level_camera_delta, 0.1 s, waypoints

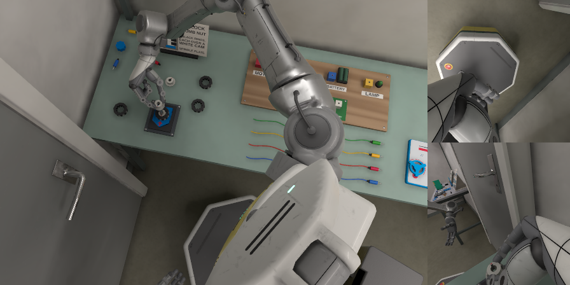R -172 1005 426, 44 67 -60, -83 5 -55, 10, tips 15 29 134, 18 63 135, 7 49 67, -11 46 61. L -122 1192 -96, 63 -2 78, -13 -99 9, 104, tips 9 10 133, 25 -112 135, 6 -113 135, -11 -113 131. Base. Camera 1920, 1 96 28, 100 -1 0

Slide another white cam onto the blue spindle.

R500513500500500500490t502515496i502487495m500500501r500499501 L500500500500500500500m500500500 B499500500
